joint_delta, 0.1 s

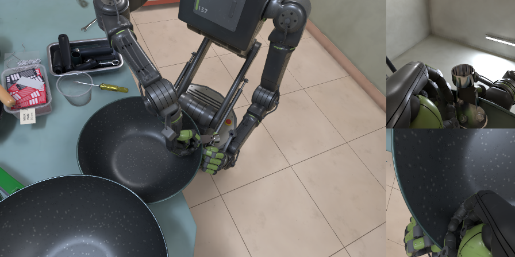R joints 84 2 -94 66 101 -64 112, 478 171 81, -41 76 -50, 44 -31 -84, 0, tips 17 36 106, 19 55 108, 7 44 67, -10 42 60, -22 40 54. L joints 6 12 -12 68 3 70 83, 482 173 85, 43 -78 46, -41 -62 -66, 0, tips 16 -36 106, 20 -56 108, 7 -44 74, -10 -40 67, -22 -41 60. Torso joints 275. Camera 849 244 750, -53 -15 -83, -48 86 16

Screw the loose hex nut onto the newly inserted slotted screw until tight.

Rt500502499i500497499m500500500r500500500l500500500 L500500500500500500500500t497496499i502505498m500500499r500500500l500500500
